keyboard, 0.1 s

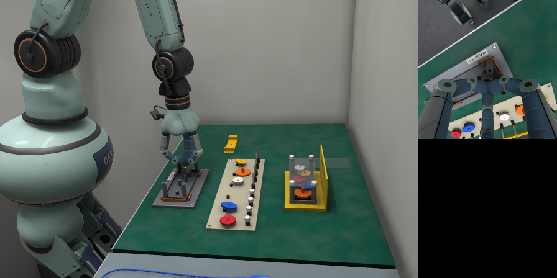R -97 426 890, 0 100 0, 94 0 33, 0, tips 0 -6 133, 7 4 133, -6 4 133. Base. Camera 475, -3 38 92, 100 8 0

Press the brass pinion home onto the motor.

> f3 thumb 0 1 -1 index -1 -1 -1 middle 2 -1 -1
